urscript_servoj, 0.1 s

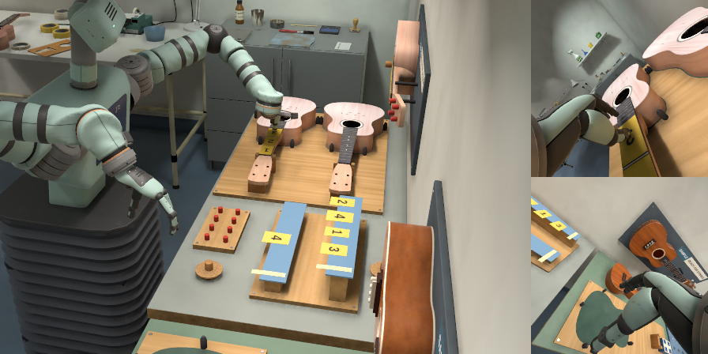R joints 54 135 -39 124 122 -61 55, 381 -435 287, 0 0 -100, 97 -25 0, 81, tips 13 -10 103, 18 89 104, 3 90 105. L joints 93 79 -104 106 -160 129 -81, 449 461 86, -2 23 -97, 16 -96 -23, 11, tips 13 -35 104, 10 -82 106, 5 -37 58. Torso joints 241. Base. Camera 779 -1355 934, -17 86 -49, 98 20 2
servoj([0.9380, 2.3618, -0.6884, 2.1585, 2.1375, -1.0683, 0.9567]) # right
rq_move(0) # right
set_thumb([0.013, -0.010, 0.103]) # right
set_index([0.018, 0.089, 0.104]) # right
set_middle([0.003, 0.090, 0.105]) # right
servoj([1.6307, 1.3810, -1.8153, 1.8433, -2.7968, 2.2548, -1.4067]) # left
rq_move(219) # left
set_thumb([0.013, -0.035, 0.104]) # left
set_index([0.010, -0.082, 0.106]) # left
set_middle([0.005, -0.037, 0.058]) # left
set_torso([0.241])
set_base([0.000, 0.000, 0.0000])

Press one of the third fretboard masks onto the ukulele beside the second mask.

servoj([0.9450, 2.3682, -0.6862, 2.1555, 2.1505, -1.0742, 0.9504]) # right
servoj([1.6849, 1.4009, -1.8656, 1.8486, -2.7620, 2.2285, -1.4061]) # left
rq_move(210) # left
set_thumb([0.014, -0.033, 0.104]) # left
set_index([0.010, -0.083, 0.106]) # left
set_middle([0.005, -0.037, 0.059]) # left
set_torso([0.238])
set_base([0.000, 0.000, 0.0001])
